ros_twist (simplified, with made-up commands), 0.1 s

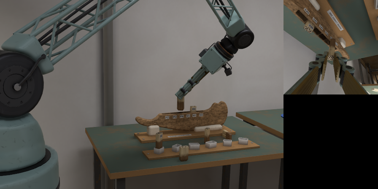R 710 564 205, -50 44 -74, -66 -75 0, 17. Base. Camera 88 -853 516, 29 93 -20, 96 -30 1

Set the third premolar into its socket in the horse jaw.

twist: {linear: {x: -0.017, y: 0.054, z: 0.010}, angular: {x: -0.01, y: 0.05, z: 1.02}}
gripper: {position: 0.000}
cmd_vel: {linear: {x: 0.000, y: 0.000}, angular: {z: 0.00}}
